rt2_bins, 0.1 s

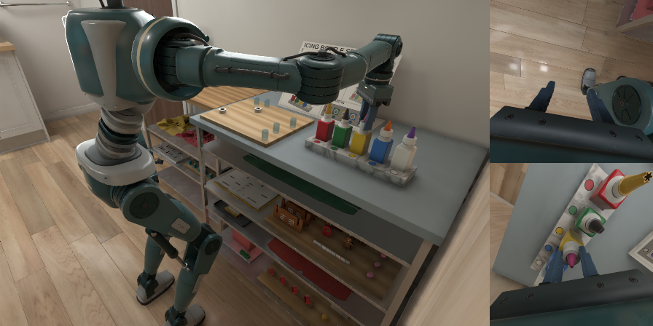R 475 -519 984, -1 0 -100, 68 73 -1, 29. L 144 290 462, -1 0 -100, -1 -100 0, 61. Base. Camera -311 -790 1309, 61 59 -53, 70 -71 1

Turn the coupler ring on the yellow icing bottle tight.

0 128 128 128 127 128 85 196 128 128 128 128 128 128 113 128 128 128
